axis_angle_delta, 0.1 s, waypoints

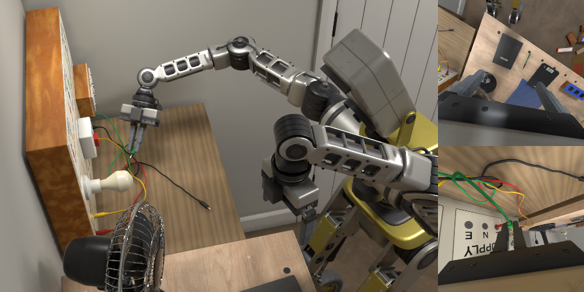R 508 -487 121, 54 52 -66, -70 72 0, 10. L 436 162 472, 0 0 -100, 0 100 0, 110. Base. Camera 870 705 1367, -33 -61 -72, -87 50 -2

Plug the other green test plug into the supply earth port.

right position: 1.6 -1.1 0.2; rotation: 0.00 0.00 -1.00 9.0; gripper: 0.0
left position: 0.0 -0.1 0.0
base: 0.0 0.0 0.0
